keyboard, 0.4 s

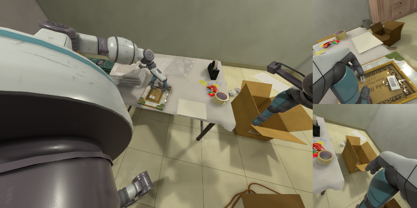R 419 328 209, 0 100 0, 88 0 47, 119, tips 21 -14 152, 30 130 154, 6 130 155. L 17 578 584, -9 96 -26, -95 0 33, 21, tips 24 -30 134, 25 -88 135, 9 -54 92. Camera 610, 0 79 61, 100 0 0

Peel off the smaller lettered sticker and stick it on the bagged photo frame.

L> d4 s2
